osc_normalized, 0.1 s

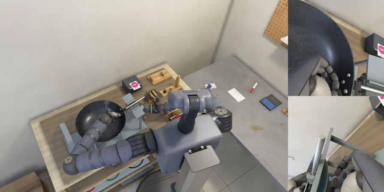R 483 146 141, -29 95 12, 92 31 -23, 0, tips 17 35 106, 19 54 108, 7 44 68, -10 41 61, -22 40 55. L 459 224 171, 17 -82 -54, -67 -50 55, 0, tips 17 -39 106, 19 -51 107, 6 -44 68, -10 -41 61, -22 -40 55. Base. Camera -417 386 1478, 58 -22 -78, -33 -94 2

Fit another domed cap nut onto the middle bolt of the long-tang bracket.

[-0.015, 0.068, 0.017, 0.086, -0.009, -0.034, 1.00, 0.000, 0.000, 0.000, 0.000, 0.000, 0.000, 0.000, 0.000, 0.000, 0.000, 0.000, 0.000, 0.000, 0.000, 0.000, 0.000, 0.000, 0.000, 0.000, 0.000, 0.000, 1.00, 0.000, 0.000, 0.000, 0.000, 0.000, 0.000, 0.000, 0.000, 0.000, 0.000, 0.000, 0.000, 0.000, 0.000, 0.000, 0.000, 0.000, 0.000]
